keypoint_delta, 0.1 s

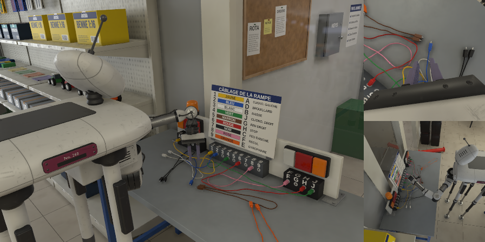R 19 690 1319, 2 93 -38, -100 -1 -8, 27. Base. Camera 800, -2 35 94, 100 6 0

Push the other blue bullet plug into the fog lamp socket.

R505512483466495479469495510
